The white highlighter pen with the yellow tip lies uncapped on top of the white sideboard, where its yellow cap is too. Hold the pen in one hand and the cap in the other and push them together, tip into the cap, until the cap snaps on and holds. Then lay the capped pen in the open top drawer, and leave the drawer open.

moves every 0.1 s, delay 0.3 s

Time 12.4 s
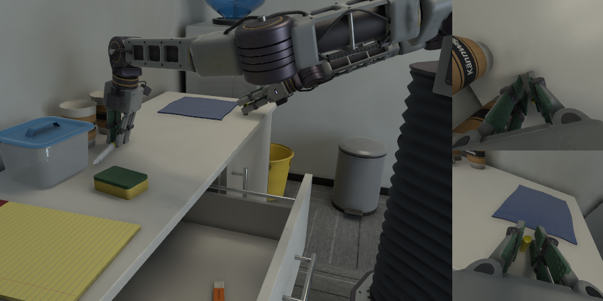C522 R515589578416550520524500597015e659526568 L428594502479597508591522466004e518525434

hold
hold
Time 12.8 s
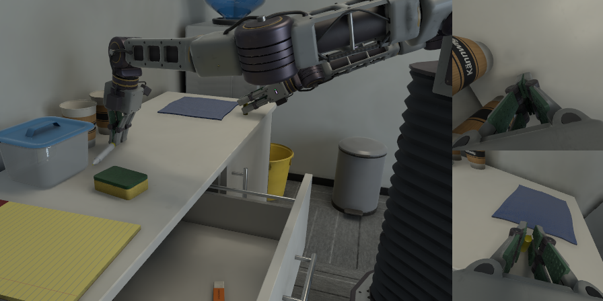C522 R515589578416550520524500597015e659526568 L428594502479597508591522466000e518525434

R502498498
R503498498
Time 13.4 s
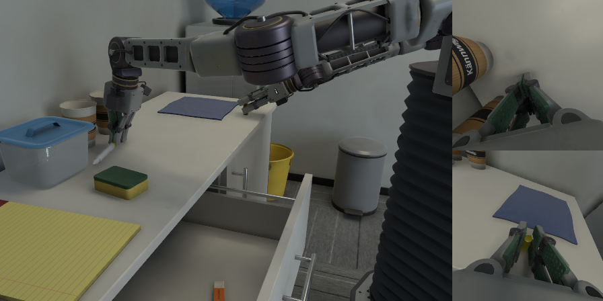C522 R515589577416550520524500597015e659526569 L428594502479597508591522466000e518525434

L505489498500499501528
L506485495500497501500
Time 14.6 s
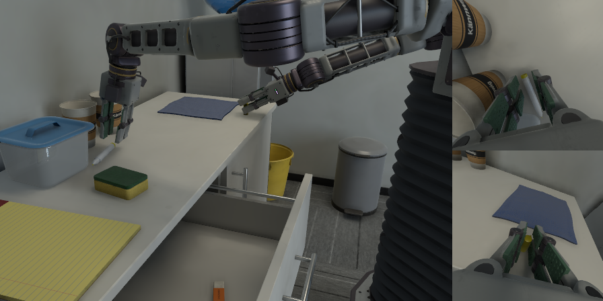C522 R515589578416550520524500597015e659526569 L429586490479598504596522484028e519516424

L497510497
L499506499
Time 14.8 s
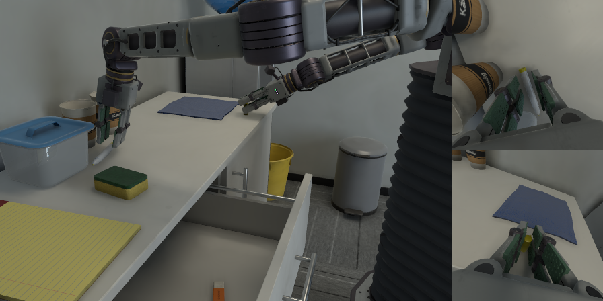C522 R515589578416550520524500597015e659526569 L427588487479598503597522489028e519516423

L500503499
L501500499
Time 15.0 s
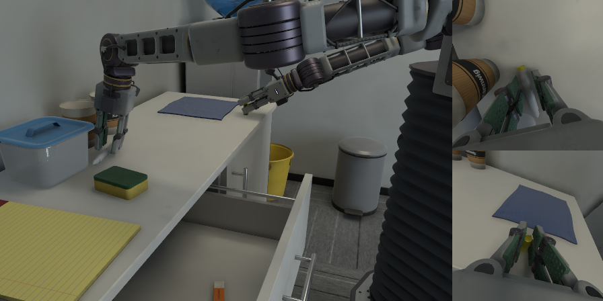C522 R515589578416550520524500597015e659526569 L426592486479598502597521491028e519517424

L501500499
hold
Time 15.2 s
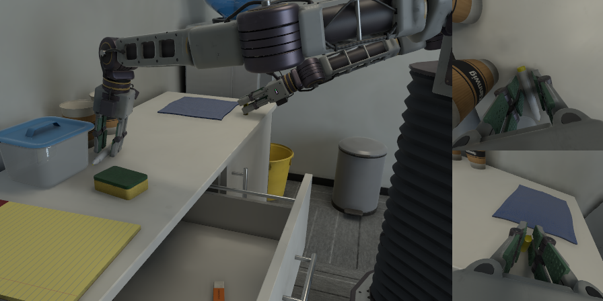C522 R515589578416550520524500597015e659526569 L426593486479598502597521490028e519519425

L501500499500500500472
hold
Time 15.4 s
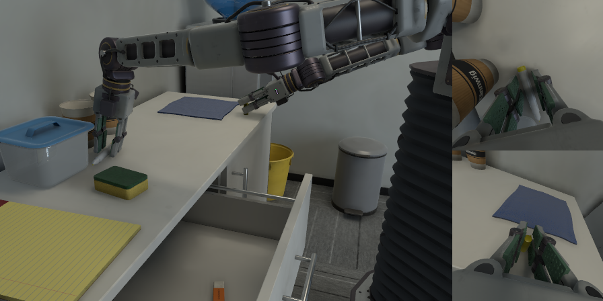C522 R515589578416550520524500597015e659526569 L426593486479598502597521490028e519519426

hold
hold
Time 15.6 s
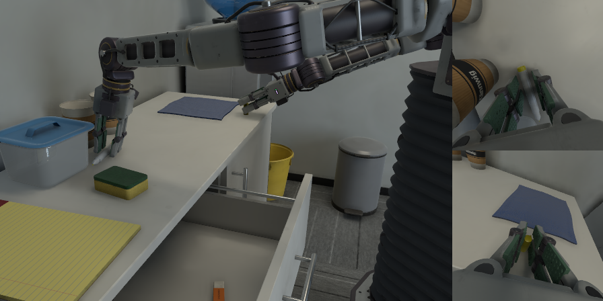C522 R515589578416550520524500597015e659526569 L426593486479598502597521490028e519519426

hold
hold
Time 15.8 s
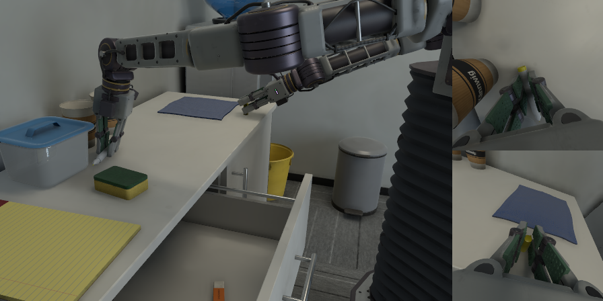C522 R515589578416550520524500597015e659526569 L426593486479598502597521491014e519520426

R501489498 L506490500
R501478495501499500500 L512481501500499500500
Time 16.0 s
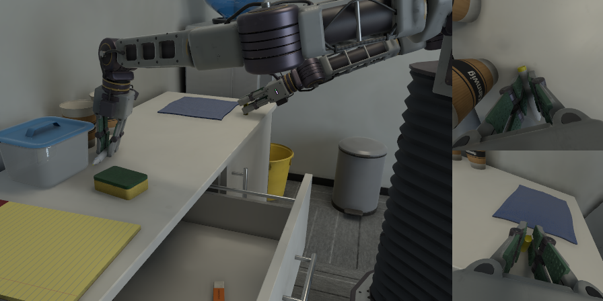C522 R515589578416550520524500597015e659526569 L426593486479598502597521490014e519519426

R501470486503497501500 L521473504496497500500
R501468476507493502500 L529473509493495500500
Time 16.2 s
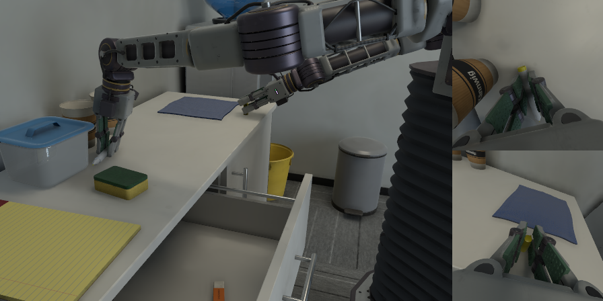C522 R515589578416550520524500597015e659526569 L426593486479598502597521490014e519519426

R500469467509490503500 L535476514489492499500
R499469462511488503500 L539479517487490499500e497511516
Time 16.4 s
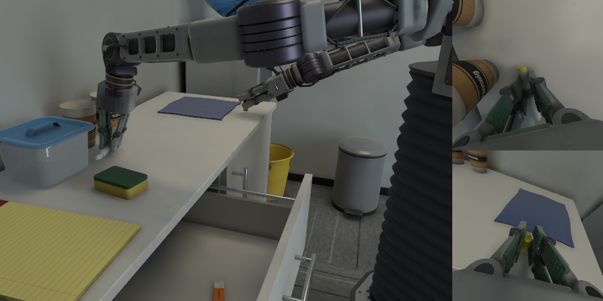C522 R515583576415550520523499597015e659524570 L429589486479598501597521491014e519516423

R498472459512487503500 L541483521486489499500e497518523
R498473457512487503500 L541484522485489499500e497522530
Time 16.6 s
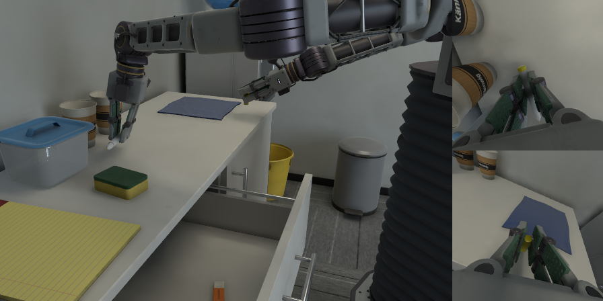C522 R515577570414547518517494598015e660521572 L435584489479597494598521494014e519513422

R499476456512487503500 L541486523485489498500
R499476458511488503500 L540487523486490499500
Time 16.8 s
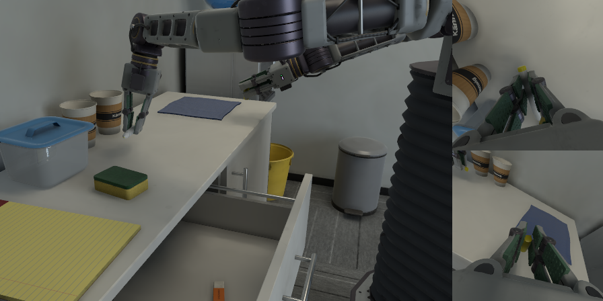C522 R514571562411544514509486599015e661518573 L443580493480597483598520500014e518514424

R500483468509490503500 L531490518489492499500
R500488478506493502500e497501497 L521493512492495500500
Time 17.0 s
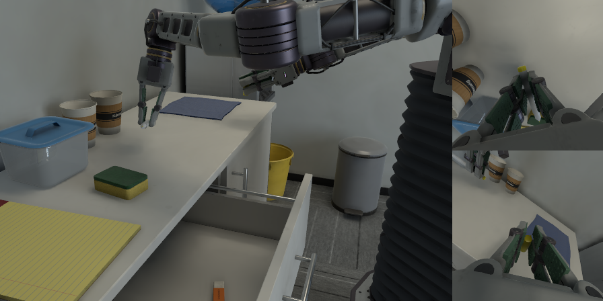C522 R514566553409541509500477597015e660515573 L451578497483594472598519505014e518518428

R500491484504495501500e498506497 L515495508495496499500
R500491484503496501500e496503496 L515496508496496499500e499502516
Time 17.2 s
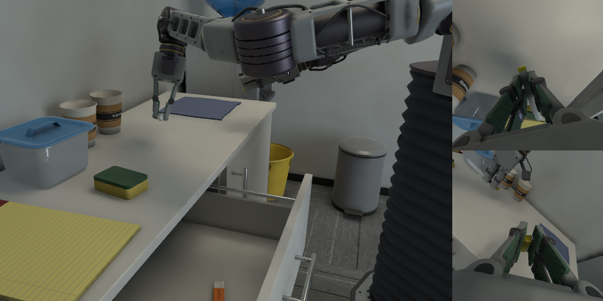C522 R513561545408538505492470595015e659512573 L459576502486591462598520510014e517522435

R501491485504496502500e496500496 L515495508495496500500e497494516
R501492486504496502500e496501497 L515495508495497500500e496487515
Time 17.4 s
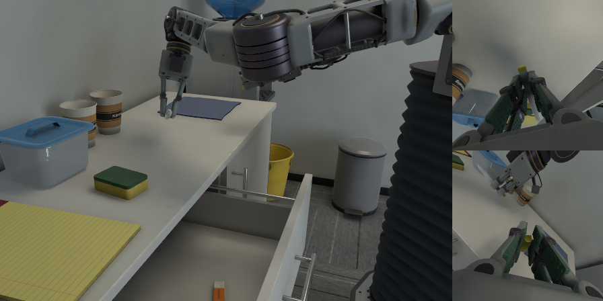C522 R513559541407537502489466593015e659512572 L462575504487589457597520512014e517524439

R500491486504496501500e497503496 L514494508496497500500e495482515
R500492485504496501500e496503496 L514495507496496500500e496482515
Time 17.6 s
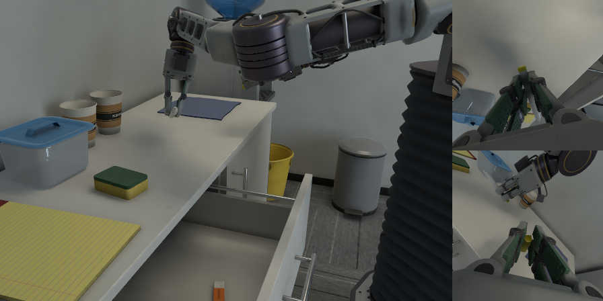C522 R513558538407537501486464592015e659513572 L465574506489588454597519515014e517525442

R501492484504496501500e495499496 L514495507496496499500e497483516
R501492484504496501500 L514496508496497499500e498483516
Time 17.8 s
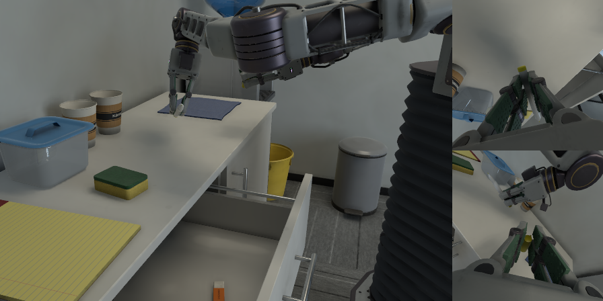C522 R513557535406535499484461591015e659513572 L468574508490586450597520516014e516522444

R501491485504495501500 L514495508496497500500e498485519
R501492485504495501500e496500496 L515495508495496500500e499485519
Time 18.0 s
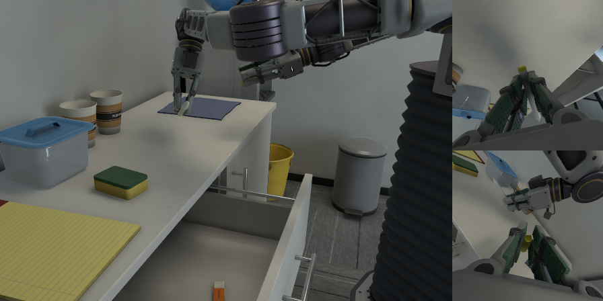C522 R513555532406535497482458589015e658513571 L471573510492585447596521518014e515518447

R500492483504495501500e496505495 L517495509495496499500e499483522
R500491480505495502500 L518495510494496500500e501482524
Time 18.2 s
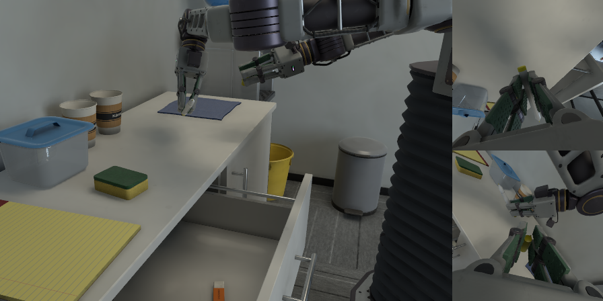C522 R513554529406534495479455587015e657512571 L473573511493583445596521519014e515514449

R500489479506494502500 L520494511494495500500e502482527
R501489478506494502500 L521495511493495500500e503482528
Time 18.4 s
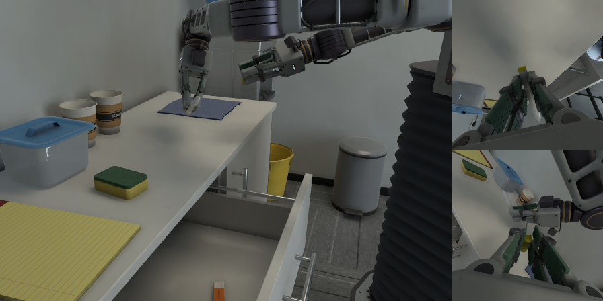C522 R513553525406534493476452585015e657512570 L476572513495581441595521522014e514511453

R501489477506493502500e496495496 L521495512493494499500e506482533
R500489474507492502500e490488492 L523495513491493499500e509481538
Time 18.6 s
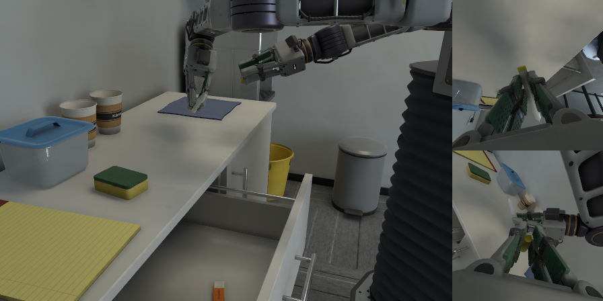C522 R512551521406533491474449582015e656513570 L480572515497578438595522523014e514507457

R499486474508491502500 L525493514490492499500e512481544
R500487475509491502500 L524493513490493500500e515481543
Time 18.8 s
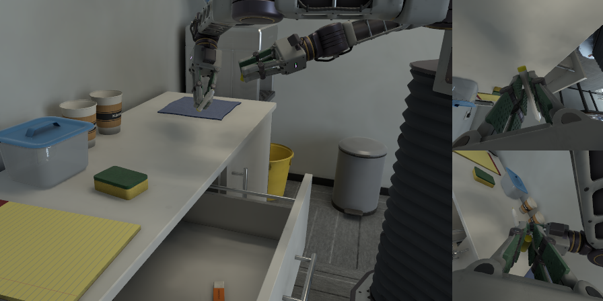C522 R512549517406532488471445578015e655510569 L484571518500575434594523526014e515502462

R501490478508492502500 L520495511491493500500e516487540
R501493486505494502500 L513496507494495500500e513492528
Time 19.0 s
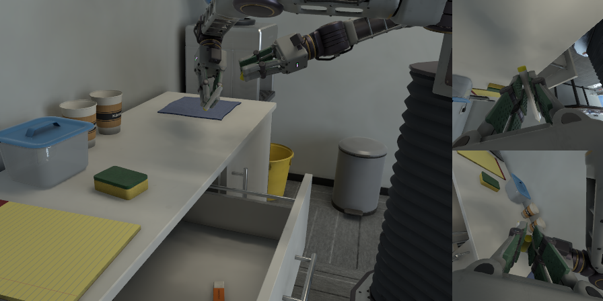C522 R512546511406531484467440573015e653509568 L489570521504570429592524529014e516498469

hold
hold
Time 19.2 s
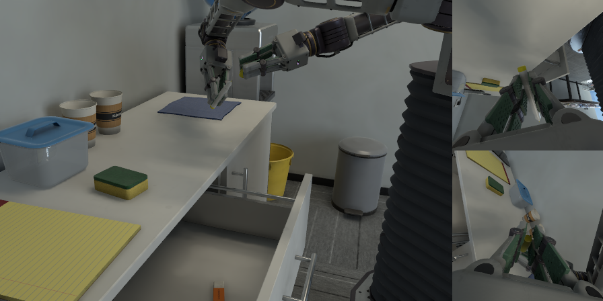C522 R512544506407531480464435567015e651504566 L493569524508565424591526532014e519494477

hold
hold
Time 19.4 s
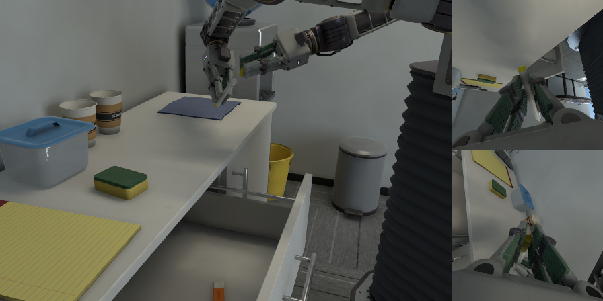C522 R512543504408531477462433564015e650502565 L495569525511562422590528534014e522491483

hold
hold
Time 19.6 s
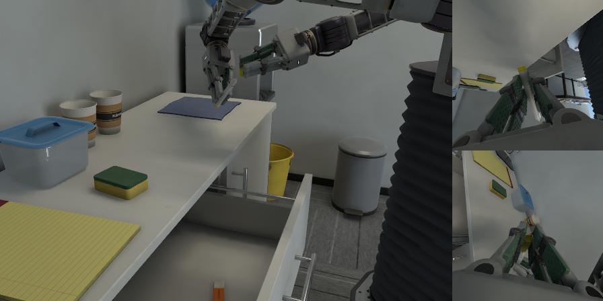C522 R511543504408531477462433563015e650502565 L495569525511562422590527534014e522491484

R502498500
hold
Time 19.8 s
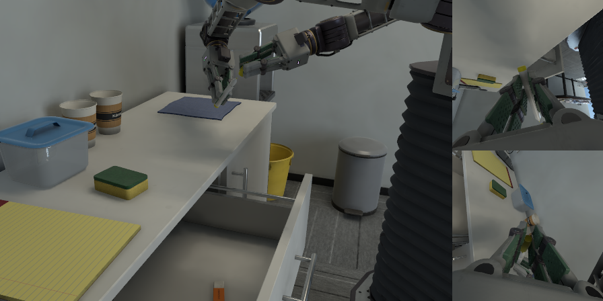C522 R511543504408531477462433564015e650502565 L495569525511562422590527534014e522491484

hold
R501498500501500500500
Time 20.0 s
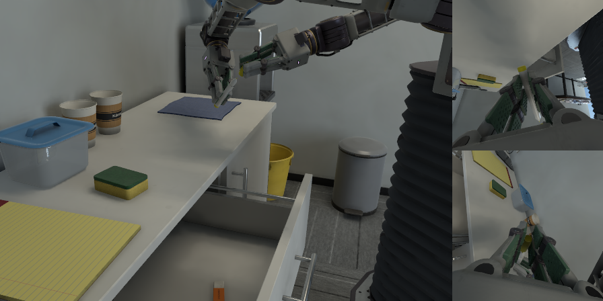C522 R512543504408531477462433564015e651502565 L495569525511562422590527534014e522491484

hold
L502497499
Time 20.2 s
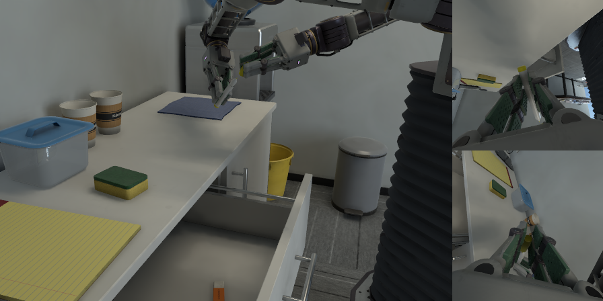C522 R512543504408531477462433564015e651502565 L495569525511562422590527534014e522491484

R500500501 L503496497
R498502503 L505494496
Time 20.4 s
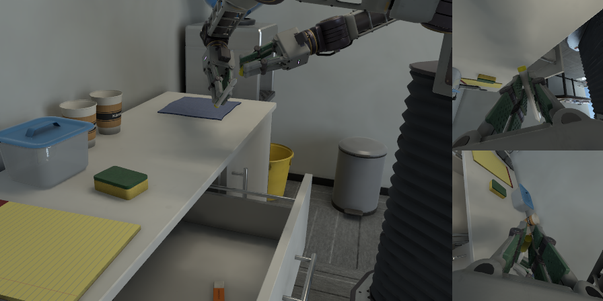C522 R512543504408531477462432563015e651502565 L495569525511562422590527534014e522491484

R497504504 L506493494
R497505504 L505492494
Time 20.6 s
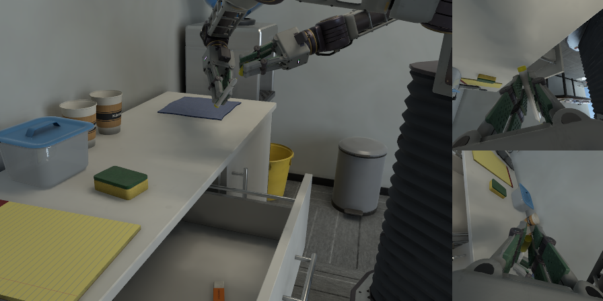C522 R511543504408531477462432563015e650501565 L495569525511562422590527534014e522491484

R498505505 L505492494e500495499
R499504504 L505492496e501495501
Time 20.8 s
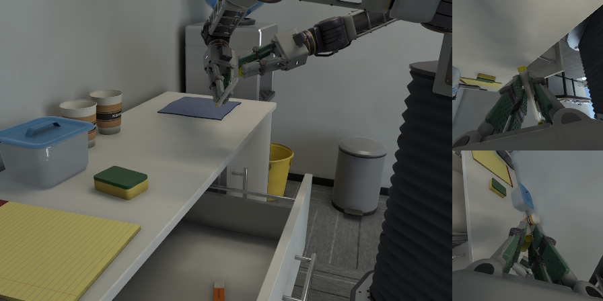C522 R511544505408531477462432563015e650502564 L496568524510562422590527534014e521490482

R499503503 L504492496e501496501
R499503502 L503493496e500499500
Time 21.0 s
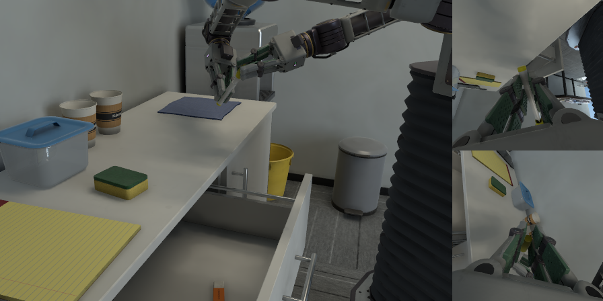C522 R509546506408531477462432563015e650503564 L497567523510562422590527534014e521490480

R500501502 L503494496e501497501
R500502503e499508499 L503495497e501499502
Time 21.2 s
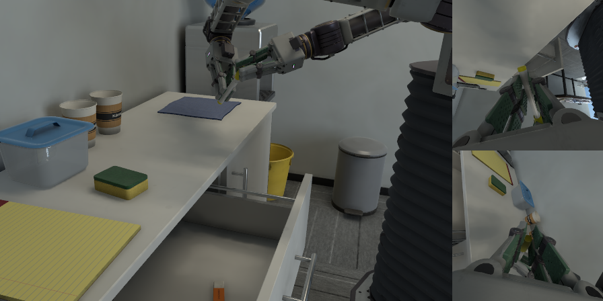C522 R509547507408531477462432563015e650504564 L498565522510562422590527534014e521488480

R499503505e499510498 L504494497e501500502
Re499508498
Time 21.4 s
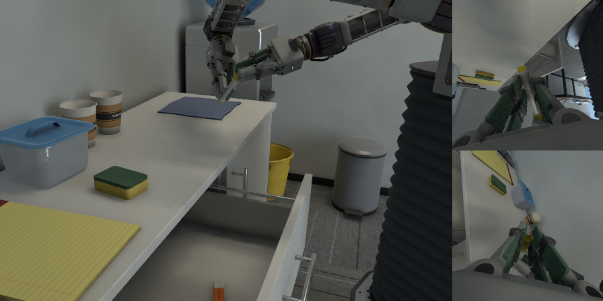C522 R509547507408531477462433563015e650505564 L498565522510562422590527534014e521487479

hold
hold
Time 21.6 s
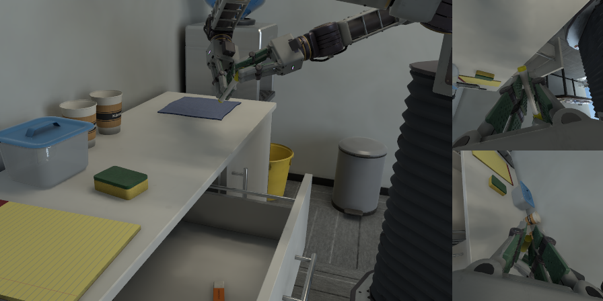C522 R509547507408531477462432563015e650506564 L498564522510563423590527534014e521486478

hold
R499502504 L503497499
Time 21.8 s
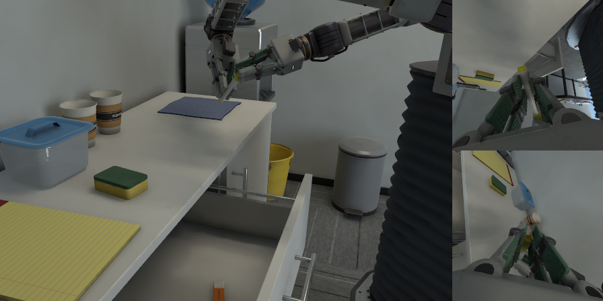C522 R509547507408531477462432563015e650507564 L498564522510563423590527534014e520486478

R500500503 L502498500
R501499502 L501499500
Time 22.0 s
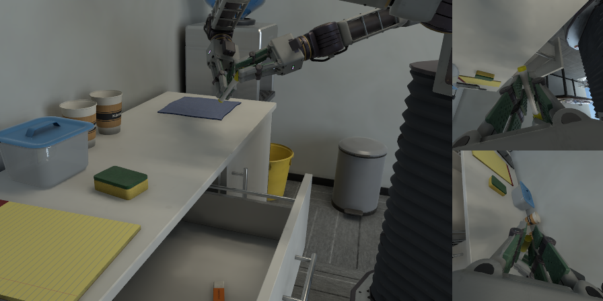C522 R509547507408531477462432563015e650508564 L498564521510563423590527534014e520486478

R502498500 L501499500
L501499500
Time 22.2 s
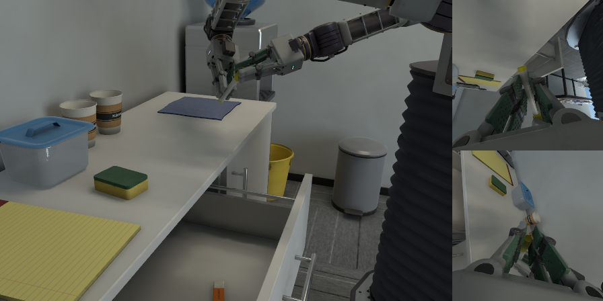C522 R509547507408531477462432563015e650508564 L498564522510563423590527534014e521486478

R502497499
hold
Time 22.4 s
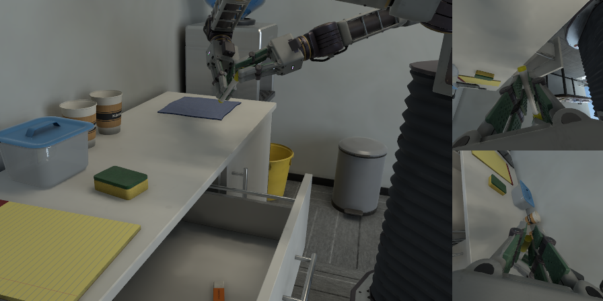C522 R509548507408531477462432563015e650507564 L498565522511562422590527534014e521486479

hold
R502497499500500500529
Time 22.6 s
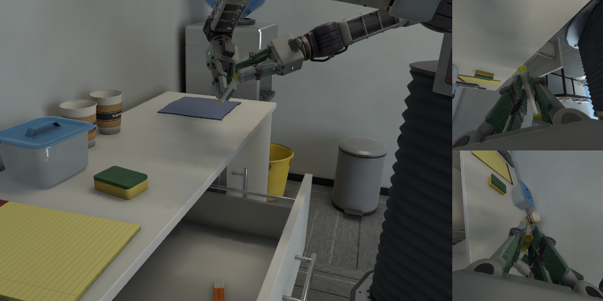C522 R509548507408531478462432563015e650507564 L498565522511562422590527534014e521486479

hold
hold
